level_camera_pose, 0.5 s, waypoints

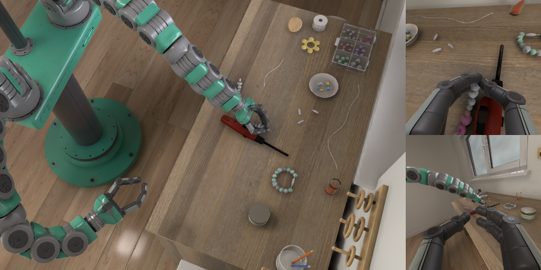R -236 1188 408, 73 7 68, 66 20 -73, 10, tips 0 -14 145, 12 12 147, -12 12 147. L 165 1377 692, 65 74 -15, -34 11 -93, 1, tips 0 16 145, 12 7 141, -12 -11 148. Camera 1420, -4 90 43, 100 4 0
R441797352573507568566520427010t500500500i500500500m500500500 L541844423565574485466511407001t500500500i500500500m500500500

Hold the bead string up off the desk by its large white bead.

R459795373566505575574515434010 L535824438556580477443517420000t500485493i500503499m500526487
